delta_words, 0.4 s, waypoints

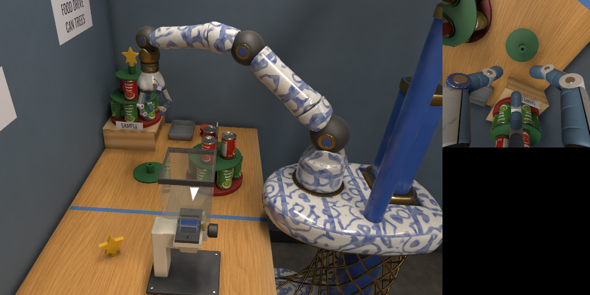R -213 528 1074, 1 100 1, -100 1 7, 45, tips 0 -31 146, 27 16 146, -26 15 146. Base. Camera 797, 3 53 85, 100 -5 0

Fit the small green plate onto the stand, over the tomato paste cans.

R left 26 down 85 away 2 tipleft 1 open 1t500500500i500500500m500500500 B500500500
